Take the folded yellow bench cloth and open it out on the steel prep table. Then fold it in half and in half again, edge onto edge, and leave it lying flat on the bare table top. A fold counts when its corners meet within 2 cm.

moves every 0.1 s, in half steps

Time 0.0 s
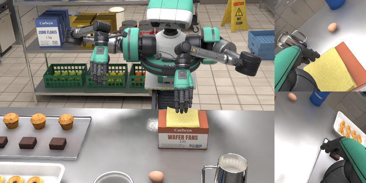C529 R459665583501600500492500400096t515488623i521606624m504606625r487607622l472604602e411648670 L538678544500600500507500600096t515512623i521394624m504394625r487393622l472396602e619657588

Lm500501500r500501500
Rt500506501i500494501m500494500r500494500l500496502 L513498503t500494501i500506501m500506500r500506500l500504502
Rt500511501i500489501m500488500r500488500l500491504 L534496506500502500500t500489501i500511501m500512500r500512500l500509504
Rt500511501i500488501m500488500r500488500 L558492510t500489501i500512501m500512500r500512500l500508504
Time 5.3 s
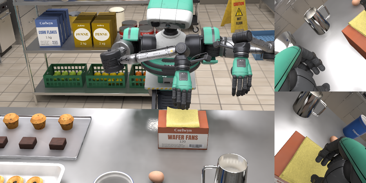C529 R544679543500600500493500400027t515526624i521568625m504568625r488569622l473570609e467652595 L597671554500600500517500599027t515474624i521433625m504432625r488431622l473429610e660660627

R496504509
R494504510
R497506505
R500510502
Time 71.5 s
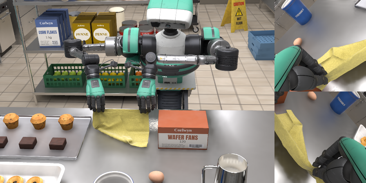C529 R453692562501600496524496403000t516540625i523552626m504550626r487547622l472549610e410662661 L501691555499600495523505597000t515460626i521447626m504450626r487453622l472451609e593648585

R490438433487494497500 L492436440486494503500e487478505
R493442430487496497500 L494444434486498503500e489480505
R494450427487498497500 L496450427484500504500
R495452423485500498500 L498456424484500504500
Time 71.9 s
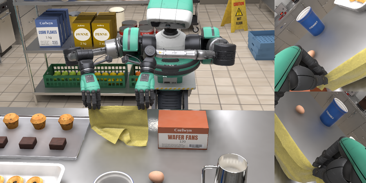C529 R451680546504599487527487405000t516540625i523552626m504550626r487547622l472549610e413668647 L499679541497599485520515597000t515460626i521448626m504450626r487453622l472451609e590644586

R497454420485500498500 L497458422484500504500
R497456420485500498500 L495458423484500504500
R497456420483500496500 L496456425484500504500e481488505
R497454422483502496500 L496454427484500504500
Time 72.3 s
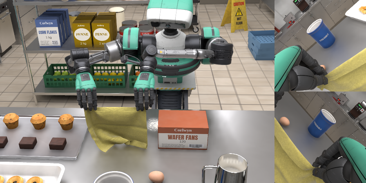C529 R451670529507597477527476407000t516540625i523552626m504550626r487547622l472549610e419670632 L499670524495597475519525595000t515460626i521448626m504450626r487453622l472451609e586642587

R498448426485502498500 L499448428486500503500
R499444428487500499500 L498444433488500503500
R500438432489500499500e540468443 L498438435488500503500
R500434440491502498500 L500438440488500503500
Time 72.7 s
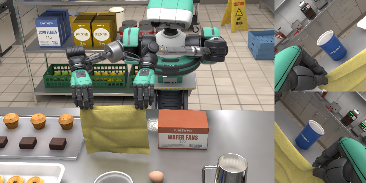C529 R450659513509595469526467409000t516540625i523552626m504550626r487547622l472549610e427666619 L498658509494594468519533593000t515460626i521448626m504450626r487453622l472451609e579640589

R499442453491502498500 L499446455
R500458467 L499460469494500501500
R498478484496500499500 L498478484
R499492496
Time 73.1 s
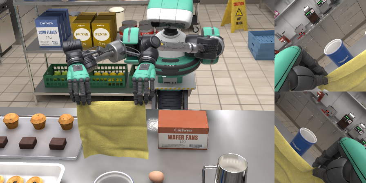C529 R450650505510593465525464410000t516540625i523552626m504550626r487547622l472549610e433660612 L498649502493593464518536591000t515460626i521448626m504450626r487453622l472451609e571638591

R500498500498500500500 L500500500
L500500500498500500500
L502500500
hold
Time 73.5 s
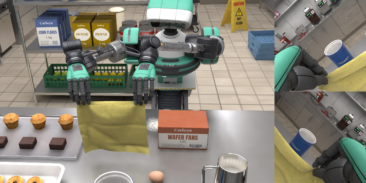C529 R450649505510593465525463410000t516540625i523552626m504550626r487547622l472549610e433660612 L498649501493593463518537591000t515460626i521448626m504450626r487453622l472451609e572638591

hold
hold
hold
hold
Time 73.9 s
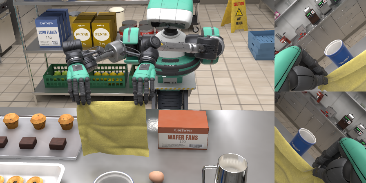C529 R450649505510593465525463411000t516540625i523552626m504550626r487547622l472549610e433660612 L498649501493593463518537591000t515460626i521448626m504450626r487453622l472451609e572638591

hold
hold
hold
hold
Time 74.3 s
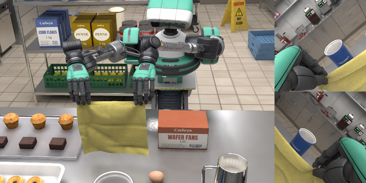C529 R450649505510593465525463411000t516540625i523552626m504550626r487547622l472549610e433660612 L498649501493593463518537591000t515460626i521448626m504450626r487453622l472451609e572638591

hold
hold
hold
hold
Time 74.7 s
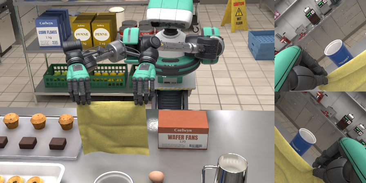C529 R450649505510593465525463411000t516540625i523552626m504550626r487547622l472549610e433660612 L498649501493593463518537591000t515460626i521448626m504450626r487453622l472451609e572638591

hold
hold
hold
hold
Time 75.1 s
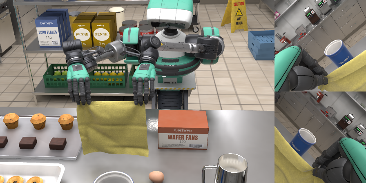C529 R450649505510593465525463411000t516540625i523552626m504550626r487547622l472549610e433660612 L498649501493593463518537591000t515460626i521448626m504450626r487453622l472451609e572638591

hold
hold
hold
hold
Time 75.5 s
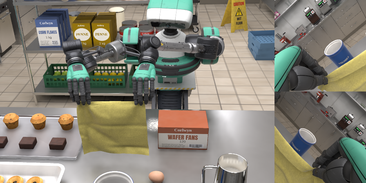C529 R450649505510593465525463411000t516540625i523552626m504550626r487547622l472549610e433660612 L498649501493593463518537591000t515460626i521448626m504450626r487453622l472451609e572638591

hold
hold
hold
hold
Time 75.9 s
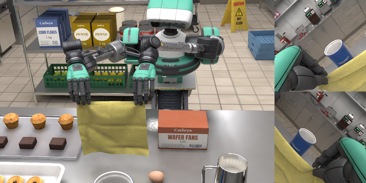C529 R450649505510593465525463411000t516540625i523552626m504550626r487547622l472549610e433660612 L498649501493593463518537591000t515460626i521448626m504450626r487453622l472451609e572638591

hold
hold
hold
hold
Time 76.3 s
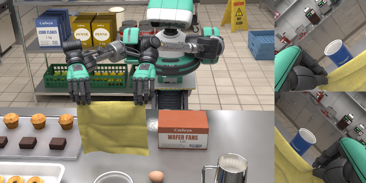C529 R450649505510593465525463411000t516540625i523552626m504550626r487547622l472549610e433660612 L498649501493593463518537591000t515460626i521448626m504450626r487453622l472451609e572638591

hold
hold
hold
hold
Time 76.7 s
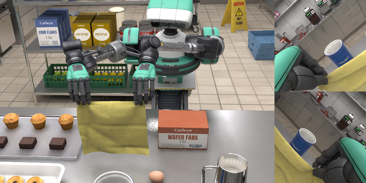C529 R450649505510593465525463411000t516540625i523552626m504550626r487547622l472549610e433660612 L498649501493593463518537591000t515460626i521448626m504450626r487453622l472451609e572638591

hold
hold
hold
hold
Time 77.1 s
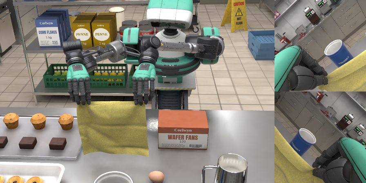C529 R450649505510593465525463411000t516540625i523552626m504550626r487547622l472549610e433660612 L498649501493593463518537591000t515460626i521448626m504450626r487453622l472451609e572638591

hold
R501516512502504501500 L499516513504502499500
R500534525507506502500 L500534525508504498500
R501550539511508501500 L501550537512506497500e540510488
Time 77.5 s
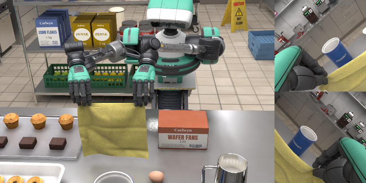C529 R450653508508594466523465409000t516540625i523552626m504550626r487547622l472549610e431662614 L498653504493594466520535592000t515460626i521448626m504450626r487453622l472451609e575640590

R502556551513506503500 L502556549514508497500
R502560559516504504500 L504560559516504496500
R505556563515502502500 L505556563516502496500
R506554565515500502500 L506554565516500496500
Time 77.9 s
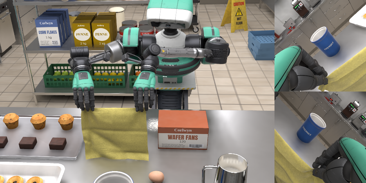C529 R451665520505597475521475405000t516540625i523552626m504550626r487547622l472549610e424668623 L499665516494597476524525594000t515460626i521448626m504450626r487453622l472451609e583642587

R504554565515500502500 L506554565516500496500
R506554565515500502500 L506554565516500496500e521510495
R506554565517500502500 L504554565516500496500e520506497
R506554565517500502500 L504554565516500496500
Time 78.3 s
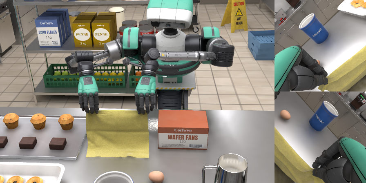C529 R452677534503599486521486403000t516540625i523552626m504550626r487547622l472549610e418670634 L500677530496599486524515596000t515460626i521448626m504450626r487453622l472451609e589645586

R505556563515498502500 L505556563517500496500
R505554563515498502500e479490550 L505554563516500496500
R506554565515500502500 L506554565516500496500
R504552565515500502500 L506554565516500496500
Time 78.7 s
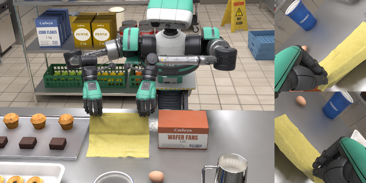C529 R453689548501600497522497402000t516540625i523552626m504550626r487547622l472549610e413669645 L501690544499600497524503597000t515460626i521448626m504450626r487453622l472451609e592649585

R506554565515500502500 L506554565516500496500
R505556563516500504500 L506554565515500494500
R505554561515500502500 L505554561515500494500e500518498
R504542550513500501500 L504544550512500497500e498512499
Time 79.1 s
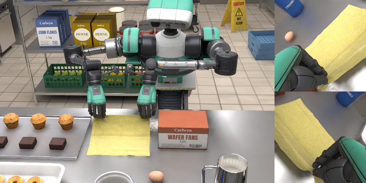C529 R454701561498600507522507403000t516540625i523552626m504550626r487547622l472549610e411666655 L502701558502600508524492597000t515460626i521448626m504450627r487453622l472451609e593654584

R503532538511500501500 L503534538510500498500e502508500
R502532524509500502500 L502532524510500498500e498514499
R501536512509500502500 L501534512508500498500
R500538498502500501500 L500538498502502500500
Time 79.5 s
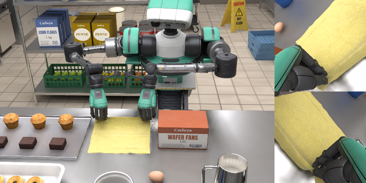C529 R455709568497599514521514403000t516540625i523552626m504550626r487547622l472549610e410665658 L502709564504599514524486596000t515460626i521448626m504450627r487453622l472451609e593657584

R500534490494500499500 L500534490494502501500
R500526498485500498500 L502524500486500503500
R501514512480500495500 L503516512483500504500
R499506515 L501506514486500503500
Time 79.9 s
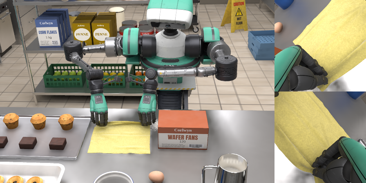C529 R455715567499600505521506402000t516540625i523552626m504550626r487547622l472549610e410663663 L502715563502600506525494597000t515460626i521448626m504450627r487453622l472451609e593659584

L501502506
hold
hold
hold
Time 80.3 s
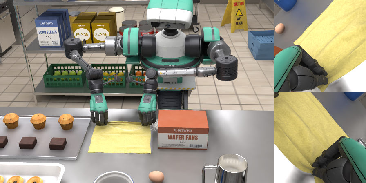C529 R455715568499600504521504402000t516540625i523552626m504550626r487547622l472549610e410662664 L502715564501600503525496597000t515460626i521448626m504450627r487453622l472451609e594660584

hold
hold
hold
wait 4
L500502500
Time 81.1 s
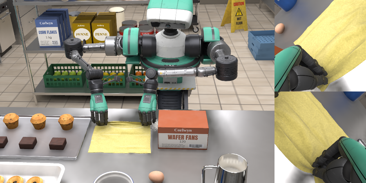C529 R455715568499600504521504402000t516540625i523552626m504550626r487547622l472549610e410662664 L502715564501600503525496597000t515460626i521448626m504450627r487453622l472451609e594660584

R500506500 L500504500
R500508500 L500506500
R500508502
hold
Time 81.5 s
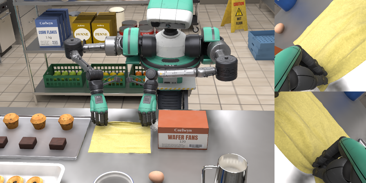C529 R455716568499600504521504402000t516540625i523552626m504550626r487547622l472549610e410662664 L502716564501600503525497597000t515460626i521448626m504450627r487453622l472451609e594660584

R500502500500498500500
hold
hold
hold
R499502504t500512495i498493497m500498498r500502500l500502500 L501502504t501485495i500509497m500503498r500497500l500498501
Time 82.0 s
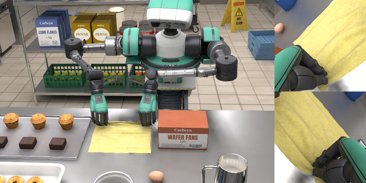C529 R455716568499600504522504403000t516540625i523552626m504550626r487547622l472549610e410662664 L502716564501600503525497597000t515460626i521448626m504450627r487453622l472451609e594660584

R498502507t500499498i499504500m500509500r500508500l498510501 L502502508t500499498i501497500m500492499r500492500l498489502
R498502509t499484499i499517500m500518500r498525502l499522501 L502502510t500515499i500484501m500482500r499474502l499478501
R496502509t500479500i499521501m500522501r499524500l499522500 L504502507t499521498i499479500m500479499r499475500l501476500
R496502509t500480500i499520499m500516499r501518500l502517499 L504502507t500521499i499478499m500485500r500481500
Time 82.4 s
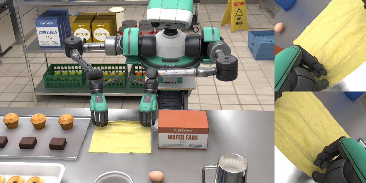C529 R454716569499600503522503403021t515529624i521563626m504565626r486567623l471567611e410661666 L503716566501600503525497597018t515470625i521439627m504435626r487433623l471432610e594660584

R498504509t500490500i499517498m500510499r502508498l502509499 L502502508t500511499i499480496m500490499r501492498
R498504507i499512497m500505499 L502502508i500486497l501497499
R498502507i500509498m500502500 L502502508i500490497
R500502508i500502500m500501501r500501500 L502500508i500502501
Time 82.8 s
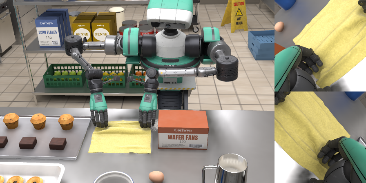C529 R454716571499600503522503403044t515519624i520581623m504575625r488574621l473576610e410659668 L503716567501600503525497597044t515481624i521419623m504426625r488425621l473424609e594660584

R498502509i501495502 L500500508i500506502m500499501
R498502509i501493502 L500500508i500507502m500499501
R498502509 L502500508
R498502509 L502500508
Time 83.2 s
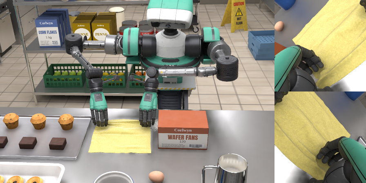C529 R454716572499600503522503403042t515519624i521576625m504575625r488575621l473576610e410658669 L504716569501600503525497597041t515481624i521425625m504425625r488425621l473423609e595660584

R498500509i500498500 L502500508
R498490507 L501488504
R499472502 L500472502
R500448500 L500448500m500501500e502472501
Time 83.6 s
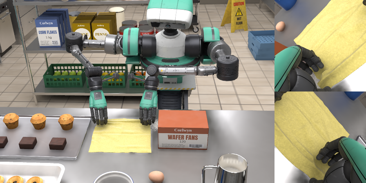C529 R453713574499600503522504403041t515519624i521574625m504575626r488575621l473576610e410656671 L504713570501600503525497597041t515481624i521425625m504425626r488425621l473423609e595659584

R500434500 L500434500e499466502
R500454500i500501500m500499500 L500452500e499478502
R500482500 Le502490501
L500500500
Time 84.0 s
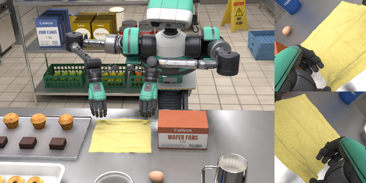C529 R453704574499600503522503403041t515519624i521574625m504574626r488575621l473576610e410656671 L504704570501600503525497597041t515481624i521425625m504426626r488425621l473423609e595654584

hold
hold
hold
R497504505504504501500 L501502506504498499500
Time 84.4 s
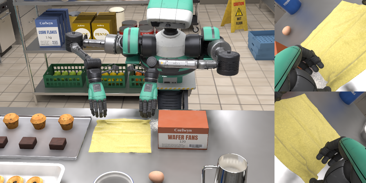C529 R453704574499600504522504403041t515519624i521575625m504574626r488575621l473576610e410656671 L504704570501600503525496597041t515481624i521425625m504426626r488425621l473423609e595654584

R493512512513508503500 L504510516514496497500
R492522518519508503500 L505520521519498495500
R496528517519504503500 L503526522521500495500
R499528515516500504500 L500518518516500498500
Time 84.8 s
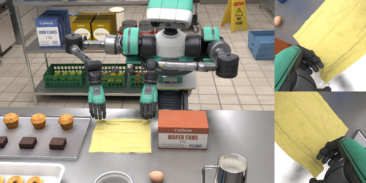C529 R452709578497599517518517403041t515519624i521575625m504574626r488575621l473576610e410657669 L505709575504598517523482596041t515481624i521425625m504426626r488425621l473423609e594657584

R501524512 L499510513
R501518512 L500508510
R500514510 L503510512
R500512508 L502508510
